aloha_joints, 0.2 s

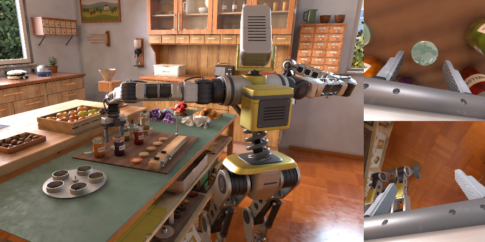R joints 9 87 11 128 -80 107 -140, 295 -360 228, 0 0 -100, 0 -100 0, 110. L joints 88 73 -106 65 97 -73 15, 423 570 59, 0 1 -100, 42 -91 -1, 73. Torso joints 404. Base. Camera -998 619 555, 92 -27 -28, -28 -96 1
[1.533, 1.280, -1.856, 1.129, 1.693, -1.273, 0.264, 0.67, 0.154, 1.515, 0.184, 2.238, -1.401, 1.870, -2.449, 1.00, 0.404, 0.000, 0.000, 0.000]

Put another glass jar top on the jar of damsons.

[1.473, 1.256, -1.856, 1.093, 1.723, -1.223, 0.245, 0.67, 0.153, 1.515, 0.184, 2.238, -1.401, 1.869, -2.449, 1.00, 0.404, 0.000, 0.000, 0.000]
